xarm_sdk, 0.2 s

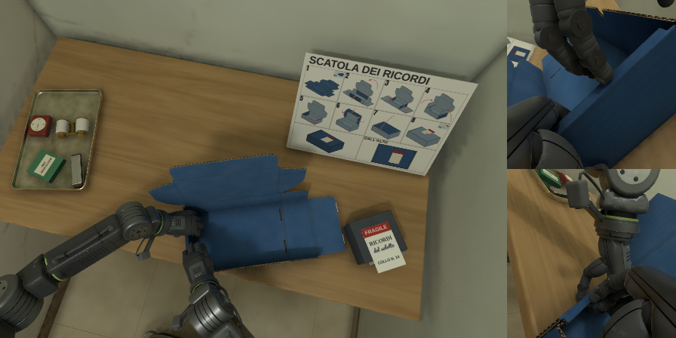R 511 -55 864, 9 8 -99, 75 65 12, 71, tips 12 -3 105, 18 81 105, 4 81 105, -11 82 102, -23 82 89. L 594 3 801, 1 0 -100, -39 92 0, 7, tips 13 -31 103, 18 -51 104, 3 -51 104, -10 -51 101, -23 -53 91. Base. Camera 495 -219 1769, 32 10 -94, 27 -96 -1
right.set_servo_cartesian([511.4, -55.1, 863.8, 173.3, -0.2, 131.1])
right.set_gripper_position(749)
right.move_thumb(12.4, -2.7, 104.8)
right.move_index(17.7, 81.3, 105.1)
right.move_middle(3.8, 80.6, 105.0)
right.move_ring(-10.6, 81.6, 102.0)
right.move_little(-23.0, 81.7, 89.0)
left.set_servo_cartesian([593.9, 2.6, 801.1, -179.7, 0.3, -157.1])
left.set_gripper_position(76)
left.move_thumb(12.7, -31.0, 102.9)
left.move_index(18.1, -50.6, 104.3)
left.move_middle(3.5, -50.9, 104.2)
left.move_ring(-10.5, -50.9, 101.3)
left.move_little(-22.6, -53.1, 91.2)
base.move(0.0, 0.0, 0.0)

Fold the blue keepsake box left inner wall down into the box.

right.set_servo_cartesian([512.3, -55.4, 852.4, 175.9, -0.2, 131.0])
right.set_gripper_position(738)
right.move_thumb(12.2, -2.6, 104.9)
right.move_index(19.0, 78.1, 106.0)
right.move_middle(3.8, 80.9, 105.8)
right.move_ring(-10.6, 81.5, 102.0)
right.move_little(-23.0, 81.8, 89.1)
left.set_servo_cartesian([595.0, 3.0, 798.6, -179.7, 0.2, -157.1])
left.set_gripper_position(107)
left.move_thumb(12.7, -29.0, 102.9)
left.move_index(17.8, -51.9, 104.0)
left.move_middle(3.4, -52.2, 104.1)
left.move_ring(-10.5, -53.8, 101.3)
left.move_little(-22.6, -55.4, 91.1)
